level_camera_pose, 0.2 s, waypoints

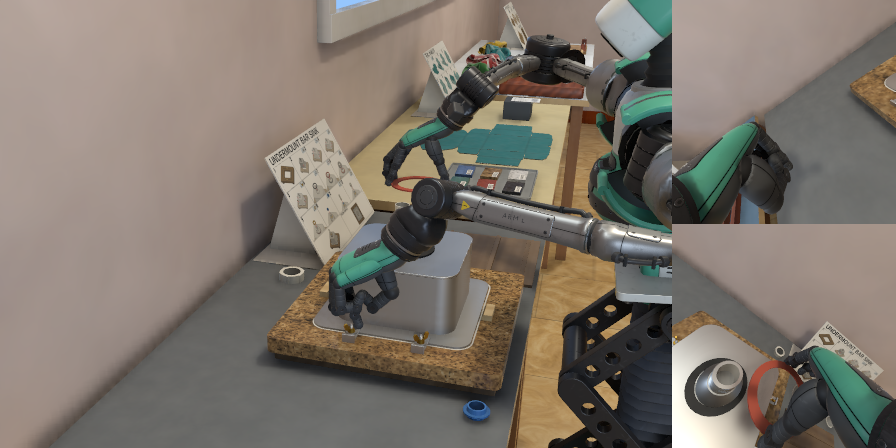R 161 468 1456, 0 100 0, -94 -1 34, 96, tips 15 -16 122, 21 104 125, 4 108 125, -12 101 122, -28 100 105. L 32 509 950, -1 100 0, 98 1 -21, 0, tips 22 -44 81, 17 -48 125, 6 -43 75, -10 -40 66, -22 -38 60. Base. Camera 1513, 0 36 93, 100 0 0
R540617614500600500406499534096t500500500i500500500m500500500r500500500l500500500 L508627487499600500598501479000t500500500i500500500m500500500r500500500l500500500 B500500500

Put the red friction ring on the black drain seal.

R537618603500600500406500533092t501503501i500498501l500501500 Ll499500501
